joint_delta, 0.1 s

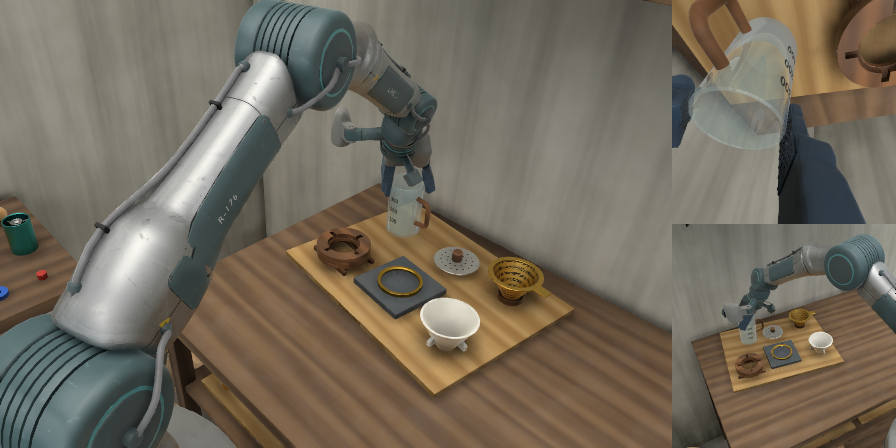R joints -17 55 69 24 36 -50, 765 280 151, 29 33 -90, -76 65 -1, 71. Torso joints 262. Base. Camera -36 -382 757, 58 59 -56, 72 -69 2

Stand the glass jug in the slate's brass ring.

R518432628541457435490 B500500500
